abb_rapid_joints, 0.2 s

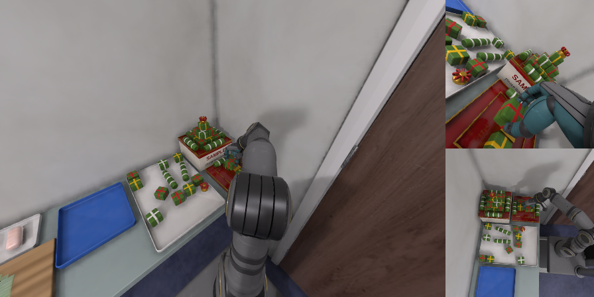R joints 35 -1 -17 107 36 55 -69, 372 -252 112, 0 0 -100, 100 1 0, 37, tips 13 14 104, 18 63 105, 3 64 105. Torso joints 372. Base. Camera 6 103 560, 62 -51 -59, -64 -77 0
MoveAbsJ [35.4,-1.0,-16.6,107.5,35.5,54.7,-68.5], vmax, fine, tool0;
g_MoveTo 36.9;
Set_thumb [12.5,13.7,104.4];
Set_index [18.2,62.6,105.4];
Set_middle [3.3,63.7,105.1];
Set_torso [372.5];
Set_base [0.0,0.0,0.0];

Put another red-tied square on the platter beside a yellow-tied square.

MoveAbsJ [41.0,7.7,-21.5,99.6,40.8,60.8,-78.9], vmax, fine, tool0;
g_MoveTo 22.0;
Set_thumb [13.6,29.0,101.6];
Set_index [17.7,50.9,103.2];
Set_middle [3.3,59.3,104.2];
Set_base [0.1,-0.1,0.0];
